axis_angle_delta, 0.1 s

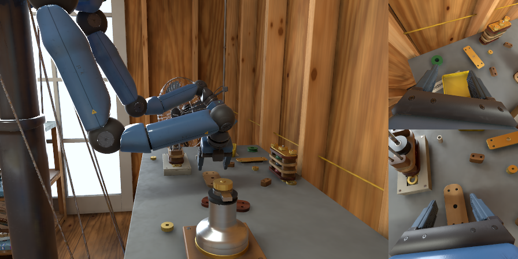R 501 -56 914, 1 57 -82, 100 -1 0, 78. L 652 281 997, 58 -43 -69, -61 -79 -2, 70. Base. Camera 312 -972 1227, 13 97 -20, 99 -14 0

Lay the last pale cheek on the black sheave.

right position: 0.0 -0.1 -0.6; rotation: -0.91 -0.34 0.25 0.1
left position: 0.0 0.0 0.0
base: 0.0 0.0 0.0
